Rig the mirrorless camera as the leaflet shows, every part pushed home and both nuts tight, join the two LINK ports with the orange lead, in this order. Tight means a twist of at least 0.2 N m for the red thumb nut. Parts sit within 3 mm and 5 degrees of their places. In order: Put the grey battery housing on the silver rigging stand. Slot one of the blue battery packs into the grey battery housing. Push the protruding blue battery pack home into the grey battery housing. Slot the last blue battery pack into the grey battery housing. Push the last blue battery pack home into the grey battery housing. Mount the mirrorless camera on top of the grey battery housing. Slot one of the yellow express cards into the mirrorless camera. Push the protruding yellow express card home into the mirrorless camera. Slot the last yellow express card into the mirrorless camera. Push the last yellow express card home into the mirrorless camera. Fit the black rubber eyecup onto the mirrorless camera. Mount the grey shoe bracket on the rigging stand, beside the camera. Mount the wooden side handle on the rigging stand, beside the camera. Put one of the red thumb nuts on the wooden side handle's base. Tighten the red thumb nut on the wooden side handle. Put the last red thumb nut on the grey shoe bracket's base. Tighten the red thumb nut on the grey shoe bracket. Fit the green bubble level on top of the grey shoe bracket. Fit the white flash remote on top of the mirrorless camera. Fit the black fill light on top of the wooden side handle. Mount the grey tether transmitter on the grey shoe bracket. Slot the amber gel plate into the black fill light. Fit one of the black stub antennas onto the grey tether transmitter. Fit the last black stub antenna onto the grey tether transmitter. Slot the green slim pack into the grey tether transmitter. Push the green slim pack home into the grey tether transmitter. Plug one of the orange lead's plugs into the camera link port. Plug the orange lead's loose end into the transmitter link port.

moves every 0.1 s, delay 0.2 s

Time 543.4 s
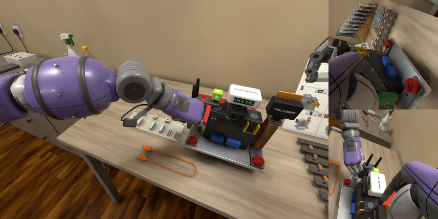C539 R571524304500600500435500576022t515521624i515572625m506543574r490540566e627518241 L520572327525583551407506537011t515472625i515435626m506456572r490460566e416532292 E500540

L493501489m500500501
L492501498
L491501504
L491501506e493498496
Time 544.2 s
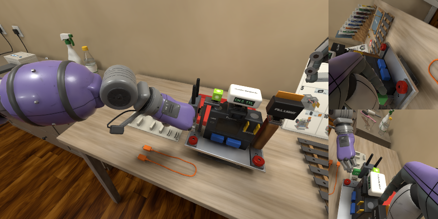C539 R571524304500600500435500576022t515521624i515572625m506543574r490540566e627518241 L514572324525583551407506537011t515472625i515435626m506457574r490460566e411531289 E500540

L504499509
L504499508
L503499509i498495501
L503500509
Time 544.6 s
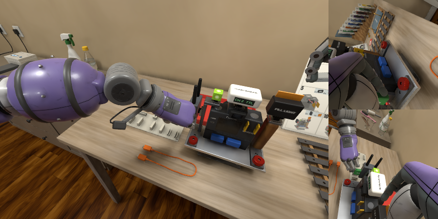C539 R571524304500600500435499576022t515521624i515572625m506543574r490540566e627518241 L515572327525583550407506537009t515472625i516439625m506456574r490460566e413532290 E500540

L503500508i497494501
L504499507i497494501
L503499506i497494501
Li497493501
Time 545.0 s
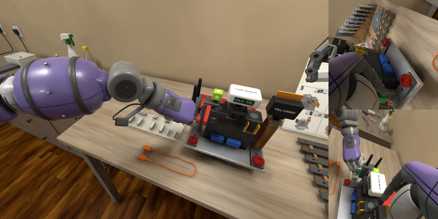C539 R571524304500600500435499576022t515521624i515572625m506543574r490540566e627518241 L516572329525583550407505537010t515472625i516438625m506456574r490460566e414532291 E500540

hold
hold
Li497492502e501507500
Li497491502e504521500
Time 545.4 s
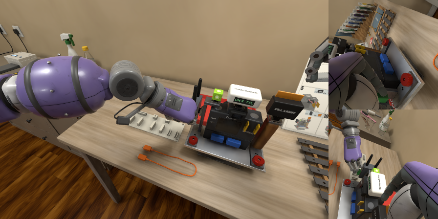C539 R571524304500600500435499576022t515521624i515572625m506543574r490540566e627518241 L517572329525583550407505537010t515472625i515438625m506456574r490460566e414532291 E500540

Le505530499
Li497490501e507533498
Le508534497
Li497490501e512535497
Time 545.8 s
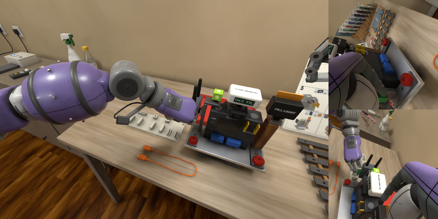C539 R571524304500600500435499576022t515521624i515572625m506543574r490540566e627518241 L516572329525583550407505537010t515472625i515437625m506456574r490460566e415542290 E500540

Li497489502e514536496
Le517535495
L500498500i496489502e513526495
L498496492i496489501e503514495
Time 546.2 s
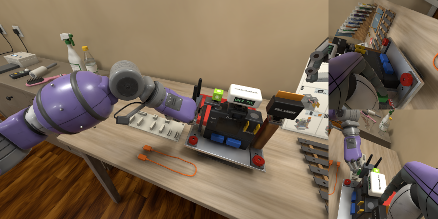C539 R571523304500600500435499576022t515521624i515572625m506543574r490540566e627518241 L516572329525583550407505537010t515472625i515437625m506456574r490460566e420556289 E500540

L489491485500498500500i497490501
L475486482498496500500i499499500
L462482484496493499500i501507499
L454481487495490498500i501508499
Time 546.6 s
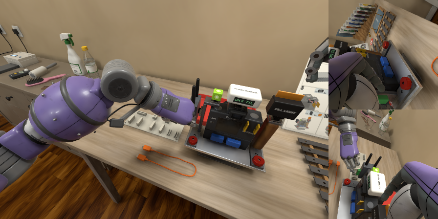C539 R571524304499600500435499576022t515521624i515572625m506543574r490540566e626518241 L511568324524583550406506535015t515472625i514426627m506456574r490460566e416559285 E500540

L451481490494488498500i501506499
L450480492494488499500
L449480492494489499500
L449480492494489498500
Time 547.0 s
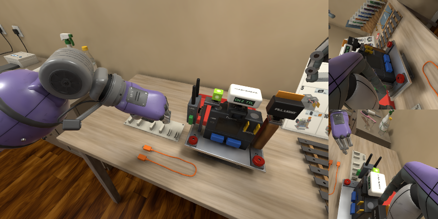C539 R571524304499600500435499576022t515521624i515572625m506543574r490540566e627518241 L491560319518586547402511519012t515472625i515434626m506456574r490460566e401554275 E500540

L448480492494488498500
L449480492494488499500i500501500e469476462
L449480492494488499500e472473460
L449479492494488498500
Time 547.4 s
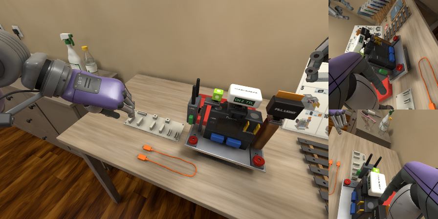C539 R571524304499600500435499576022t515521624i515572625m506543574r490540566e627518241 L470552315513589543401514501011t515472625i515434626m506456574r490460566e387546260 E500540

L449480492494488498500
L450480493494489499500
L449480493494488499500
L449480492494488499500
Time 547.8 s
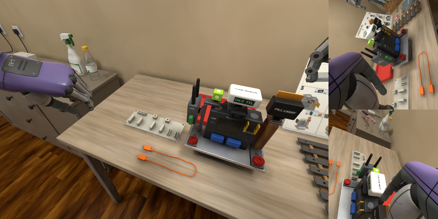C539 R571524304499600500435499576022t515521624i515572625m506543574r490540566e627518241 L448544311509592537403516483011t515471625i515435626m506456574r490460566e378534241 E500540

L448480492494488498500
L448480492494489498500
L448480492494488499500
L449480492494488499500e502484479
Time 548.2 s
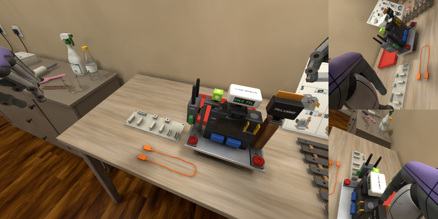C539 R571524304499600500435499576022t515521624i515572625m506543574r490540566e627518241 L427536308506595530408517466011t515471625i515435626m506456574r490460566e376521224 E500540

L454479492493486499500
L462478492490483499500
L483482493489482499500
L512490497491485500500
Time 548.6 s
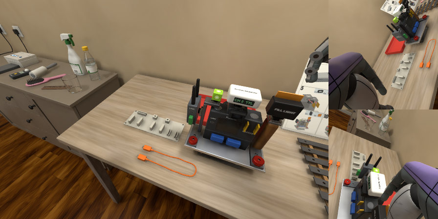C539 R571524304500600500435499576022t515521624i515572625m506543574r490540566e627518241 L408527304503598521417514446011t515471625i515435626m506456574r490460566e377515218 E500540

L531495499492488500500e501493510
L543498500492489500500e506472503
L550499501492490500500e513451498
L549499501493491501500e516450501
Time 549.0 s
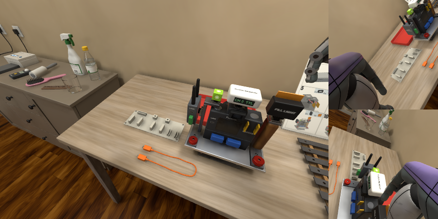C539 R571524304500600500435500576022t515521624i515572625m506543574r490540566e627518241 L417524302501600509429507430011t515471625i515435626m506456574r490460566e378510221 E500540

L539500501495493500500e517458501
L522500501497496499500e512474499
L509500501
hold
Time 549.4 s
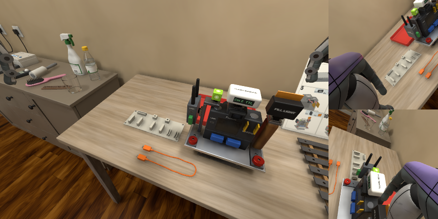C539 R571524304500600500435500576022t515521624i515572625m506543574r490540566e626518241 L433524302499600500437499423011t515471625i515435626m506456574r490460566e384492221 E500540

hold
hold
hold
L502499500501501499500
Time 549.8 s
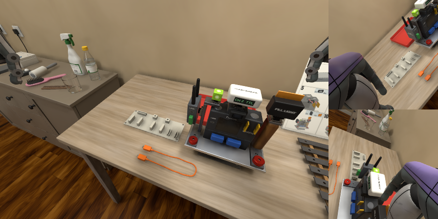C539 R571524304500600500435500576022t515521624i515572625m506543574r490540566e627518241 L433524303500600500437500423011t515471625i515435626m506456574r490460566e385492221 E500540

L505498502503502497500e499502499
L509496503505503495500e499502498
L512495504507504494500e498504498
L515492506509505492500e498504498
L518490507511506489500e497506498
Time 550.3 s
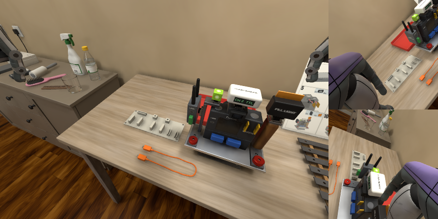C539 R571524304500600500435499576022t515521624i515572625m506543574r490540566e627518241 L436522304505600505434507425011t515471625i515435626m506456574r490460566e384493220 E500540

L520487508513506488500e497507497
L521483509515506487500e497508498
L521479510517505485500e496509498
L520475510518503483500e495511497
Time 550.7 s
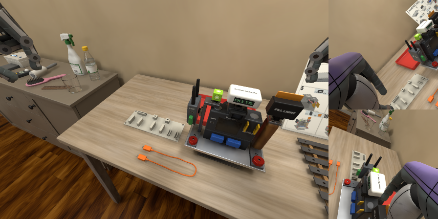C539 R571524304500600500435500576022t515521624i515572625m506543574r490540566e627518241 L444518307520596520431529433011t515471625i515435626m506456574r490460566e383495219 E500540

L518471511520501482500e495511497
L514469511521499482500e496512498
L509467512521496481500e496512499
L502465513521492481500e495514499
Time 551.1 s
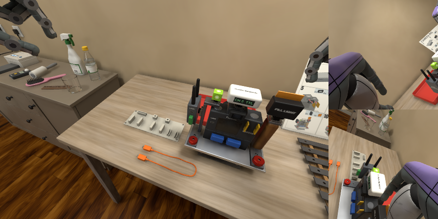C539 R571524304500600500435500576022t515521624i515572625m506543574r490540566e627518241 L453506313542580543439560448011t515471625i515435626m506456574r490460566e381499218 E500540

L495465514520488481500e495514499
L487468514518485481500e496514500
L479473515515481481500e496515502
L471477514512478482500e495516501
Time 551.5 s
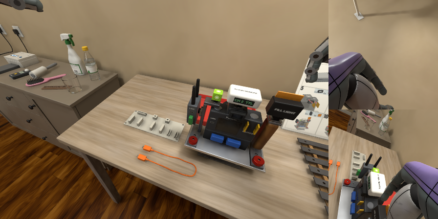C539 R571524304500600500435500576022t515521624i515572625m506543574r490540566e627518241 L453491319551551569464586463011t515471625i515435626m506456574r490460566e380505218 E500540

L463485514505475481500e495517502
L459491512499475479500e495519505
L464500509492480479500e496518507
L472507506487486480500e496518508
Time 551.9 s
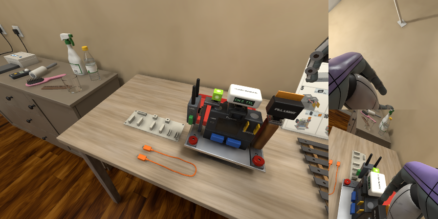C539 R571524304500600500435500576022t515521624i515572625m506543574r490540566e627518241 L440481325536528589500595470011t515471625i515435626m506456574r490460566e378512219 E500540

L481514504483492483500e497517509
L489519501480495485500e497516511
L497524499479498488500e498514512
L502530497476501493500e499513515
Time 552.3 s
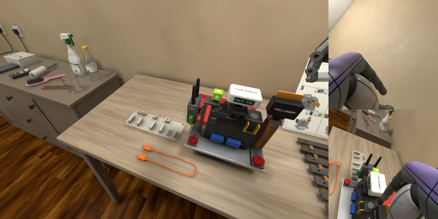C539 R571524304500600500435499576022t515521624i515572625m506543574r490540566e627518241 L429485328529537588531584455011t515471625i515435626m506456574r490460566e376519222 E500540

L504536496474503500500e500513516
L504538494473506508500e500512518
L502539492474509515500e502511519
L502536490476512518500e501509518
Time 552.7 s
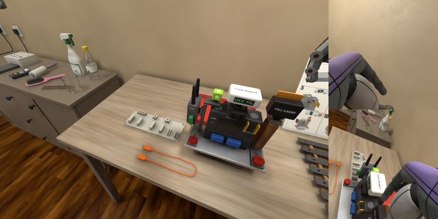C539 R571524304500600500435499576022t515521624i515572625m506543574r490540566e627518241 L430500326533563570535561429011t515471625i515435626m506456574r490460566e376524229 E500540

Re499498498 L503533487478516519500e502507518
L503527485481519518500e501505517
L504523483483521517500e502505517
L505518482486522516500e502503515
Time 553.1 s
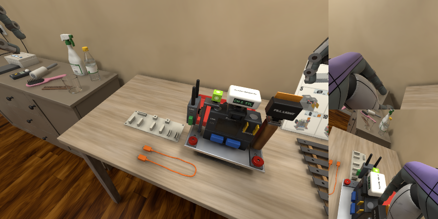C539 R571524304500600500435500576022t515521624i515572625m506543574r490540566e627518240 L431516320525589539507539408011t515471625i515435626m506456574r490460566e377527236 E500540

L505515483488522514500e503502515
L504512482490522512500e503503513
L504509484491521510500e502500511
L503507485493519509500e503499510
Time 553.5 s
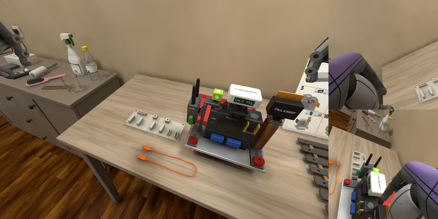C539 R571524304500600500435500576022t515521624i515572625m506543574r490540566e627518240 L432523312513598515471518406011t515471625i515435626m506456574r490460566e378528241 E500540

L502504487495517507500
L502504489496515505500
L502502492496511504500
L501501494497508503500
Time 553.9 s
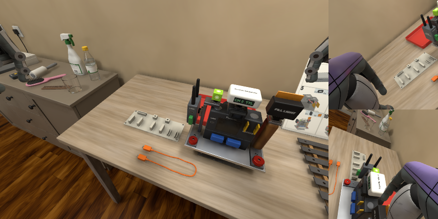C539 R571524304500600500435500576022t515521624i515572625m506543574r490540566e627518240 L433526305503600503445505416011t515471625i515435626m506456574r490460566e379528244 E500540

L500501496499505502500
L500500498
hold
hold
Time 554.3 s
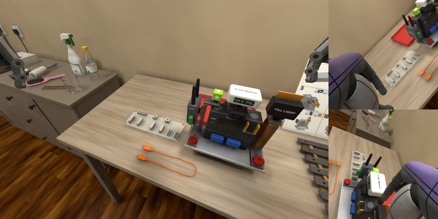C539 R571524304500600500435500576022t515521624i515572625m506543574r490540566e627518240 L433526303500600500437500423011t515471625i515435626m506456574r490460566e379528246 E500540

hold
L508510503500499500500t500502500i500498500
L516520506500497499500
L525531510499495499500
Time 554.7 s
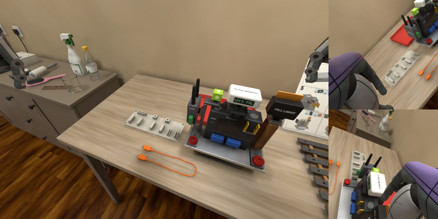C539 R571524304500600500435500576022t515521624i515572625m506543574r490540566e627518240 L433526303500600500437500422011t515471625i515435626m506456574r490460566e379528246 E500540

L531537512500494500500e504510511
L535541513500493500500e506513516
L536542514500493500500e508515520
L535542514500493500500
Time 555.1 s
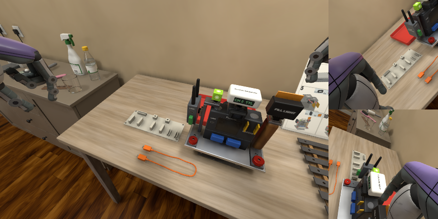C539 R571524304500600500435500576022t515521624i515572625m506543574r490540566e627518240 L444540307500600500442500418014t515473625i515433626m506456574r490460566e381532251 E500540

L534541513501494500500
L535542513501494499500
L534541513501493499500
L535542513500493500500
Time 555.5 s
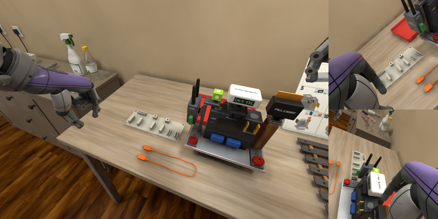C539 R571524304500600500435500576022t515521624i515572625m506543574r490540566e627518240 L459557313500600500451500413014t515473625i515433626m506456574r490460566e387541261 E500540

L535541513500493500500
L535542514500493500500
L533541513501494500500
L528541511501495500500
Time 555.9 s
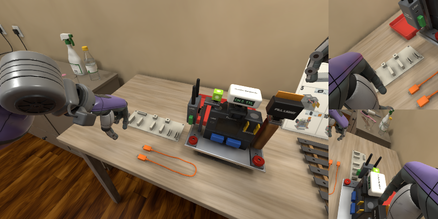C539 R571524304500600500435500576022t515521624i515572625m506543574r490540566e627518240 L473574319501600499459500409014t515473625i515433626m506456574r490460566e398552272 E500540

L521537508501496500500e518520506
L511528505
L504520502
L499509500
